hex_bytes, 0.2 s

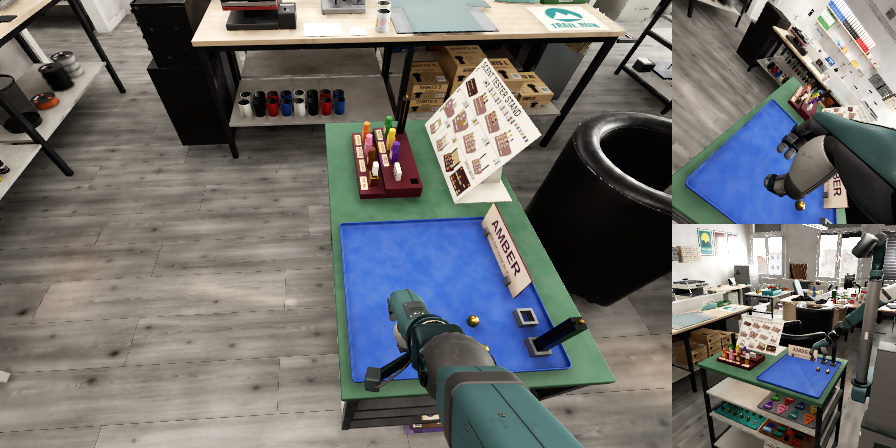R 114 564 192, 4 100 0, -6 0 100, 36, tips 15 22 124, 21 72 125, 4 72 125. Base. Head 87 53. Camera 776, 0 80 61, 100 0 0

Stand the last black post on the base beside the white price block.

800800800800800800A10800800800800800800800800800999800805800800
